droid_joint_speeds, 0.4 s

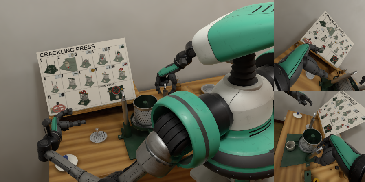R joints 54 45 -50 108 69 -68 13, 481 -77 211, -13 14 -98, 76 65 -1, 24, tips 15 19 124, 15 74 126, 7 43 74, -10 40 66, -21 39 59. L joints 23 30 10 67 104 -63 2, 581 318 197, 16 -97 -17, -99 -16 0, 89, tips 16 7 125, 23 -97 126, 6 -97 126, -10 -40 66, -22 -39 59. Torso joints 309. Base. Camera -428 589 977, 72 -41 -56, -54 -84 -7

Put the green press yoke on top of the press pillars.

[0.04, 0.09, 0.21, -0.03, 0.23, -0.04, 0.08, 0.74, 0.000, 0.000, 0.000, 0.000, 0.000, 0.000, 0.000, 0.000, 0.000, 0.000, 0.000, 0.000, 0.000, 0.000, 0.000, -0.54, 0.17, -0.12, 1.19, -0.46, 0.25, 0.51, 0.34, -0.002, -0.021, 0.000, 0.000, 0.020, 0.001, 0.000, 0.019, 0.000, 0.000, 0.000, 0.000, 0.000, 0.000, 0.000, 0.000, 0.000, 0.000, 0.000]
